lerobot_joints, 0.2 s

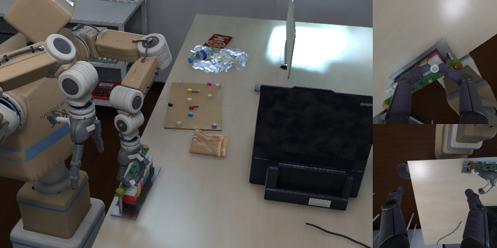R joints 153 36 -112 125 -75 49 86, 280 -249 385, 0 0 -100, 0 100 0, 126, tips 0 -74 146, 0 74 147. L joints 99 -10 -109 99 -68 5 -104, 287 14 118, 0 0 -100, -54 -84 0, 14, tips 0 15 146, 0 -16 147. Torso joints 500. Base. Camera 725 -1061 1094, -20 81 -55, 97 25 2
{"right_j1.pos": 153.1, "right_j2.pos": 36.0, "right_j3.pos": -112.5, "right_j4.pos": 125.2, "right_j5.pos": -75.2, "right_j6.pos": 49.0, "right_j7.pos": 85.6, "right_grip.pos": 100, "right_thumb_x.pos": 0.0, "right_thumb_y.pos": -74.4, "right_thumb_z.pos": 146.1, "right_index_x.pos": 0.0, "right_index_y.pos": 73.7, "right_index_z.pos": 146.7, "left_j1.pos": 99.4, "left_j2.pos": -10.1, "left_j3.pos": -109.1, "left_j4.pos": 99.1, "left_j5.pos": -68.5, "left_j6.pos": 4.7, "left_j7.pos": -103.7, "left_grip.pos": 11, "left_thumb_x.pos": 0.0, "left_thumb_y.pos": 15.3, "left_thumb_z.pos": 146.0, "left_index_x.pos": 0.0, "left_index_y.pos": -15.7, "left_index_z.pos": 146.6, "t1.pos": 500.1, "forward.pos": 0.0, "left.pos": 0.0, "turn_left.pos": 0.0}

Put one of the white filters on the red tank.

{"right_j1.pos": 153.1, "right_j2.pos": 36.1, "right_j3.pos": -112.5, "right_j4.pos": 125.2, "right_j5.pos": -75.2, "right_j6.pos": 49.0, "right_j7.pos": 85.6, "right_grip.pos": 100, "right_thumb_x.pos": 0.0, "right_thumb_y.pos": -74.4, "right_thumb_z.pos": 146.1, "right_index_x.pos": 0.0, "right_index_y.pos": 73.6, "right_index_z.pos": 146.8, "left_j1.pos": 98.5, "left_j2.pos": -10.4, "left_j3.pos": -109.8, "left_j4.pos": 98.6, "left_j5.pos": -68.0, "left_j6.pos": 3.9, "left_j7.pos": -104.0, "left_grip.pos": 0, "left_thumb_x.pos": 0.0, "left_thumb_y.pos": 12.4, "left_thumb_z.pos": 145.1, "left_index_x.pos": 0.0, "left_index_y.pos": -12.0, "left_index_z.pos": 145.4, "t1.pos": 500.1, "forward.pos": 0.0, "left.pos": -0.3, "turn_left.pos": 0.0}
